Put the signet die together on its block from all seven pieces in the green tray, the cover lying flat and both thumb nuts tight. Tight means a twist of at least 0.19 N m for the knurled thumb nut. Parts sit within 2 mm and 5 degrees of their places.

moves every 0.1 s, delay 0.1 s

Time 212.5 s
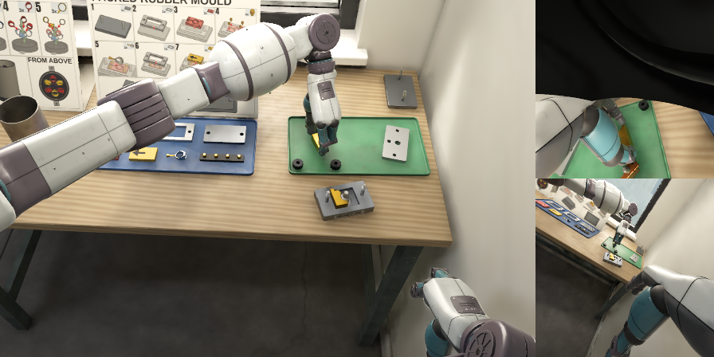C553 R563680318500600500509500600119t521486652i530630654m506630655e511651195 L532716450500600500468500595029t521477653i522409655m509446593e438660413

Lt500496500i501507500
Lt501496499i501507499
Lt501485497i502517496m500500497
Lt502474494i504526493m500501496
Lt502471493i504527492
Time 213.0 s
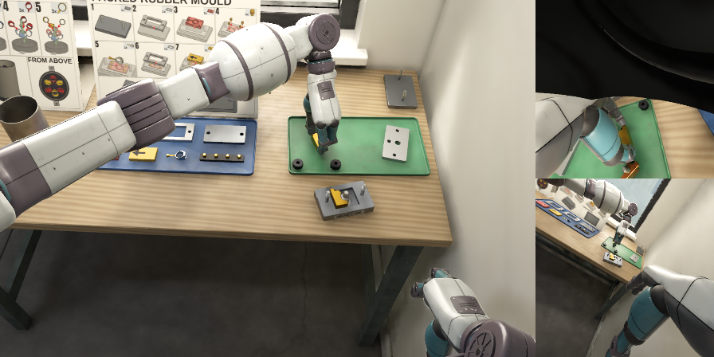C553 R563680318500600500509500600119t521486652i530630654m506630655e511652195 L532716450500600500468500595025t521475653i522413655m509446592e438660413

Lt503470492i505528491m500500496
Lm500500496
L500498500m500500496
L500487500t503471493m500500496
L501474499500498500500
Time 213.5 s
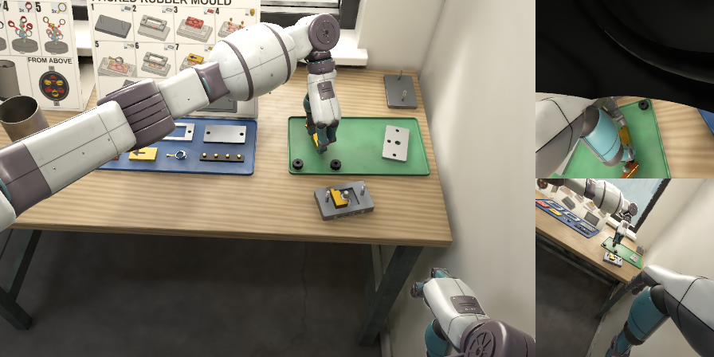C553 R563680318500600500509500600119t521486652i530630654m506630655e511652195 L532716450500600500468500595024t521474653i524413655m509447585e438659413

L503463495501489500500m500500496
L505461490500479500500e469499512
L506471486500470500500m500499497e457501514
L507484483500465499500e452505512
L509495480499461499500e453516505
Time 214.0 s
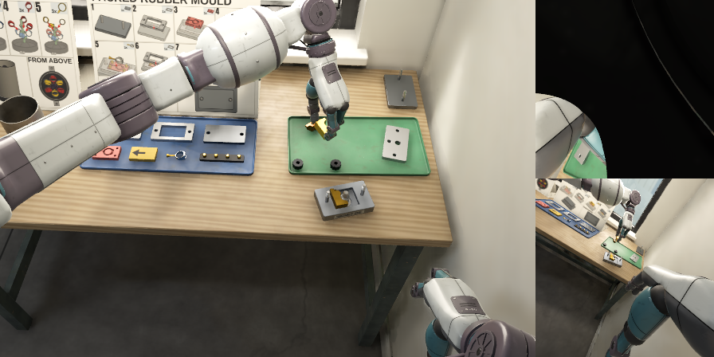C553 R563680318500600500509500600119t521486652i530630654m506630655e511651195 L534700446499600501439498579024t521474653i524414655m509446580e422659419

L510498480499457498500t504470493m500498498e456519501
L510500479500456498500e462524495
L510499479500456498500e477538483
L509500479500456498500e490547474
L510501480500456498500e497540475
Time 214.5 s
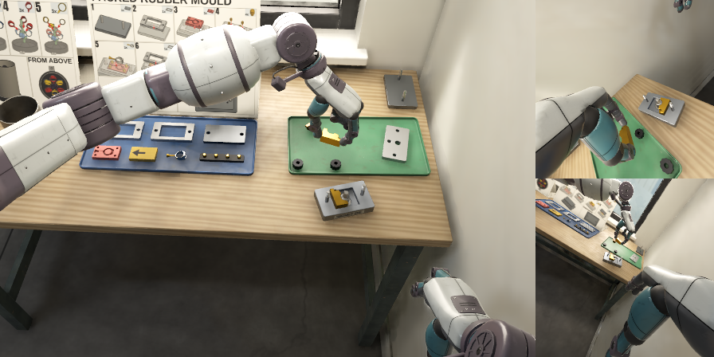C553 R563680318500600500509500600119t521486652i530630654m506630655e511652195 L539699434499600499400499508025t521474653i524414655m509444578e408674413

L510499480501456499500e502528480
L509500479501456499500e511524480
L510500479502455499500e522524477
L511500479502455500500t505470492
L511500478501454500500
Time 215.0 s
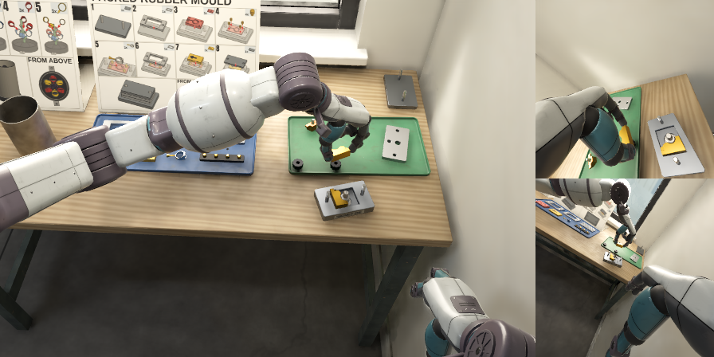C553 R563680318500600500509500600119t521486652i530630654m506630655e511651195 L543699425501600499420500441025t522474653i524414655m509444578e416687402

L510500478501454501500
L510500478501454501500
L510500479501455501500
L510500481501461501500e554511456
L508502487501474502500e547520442
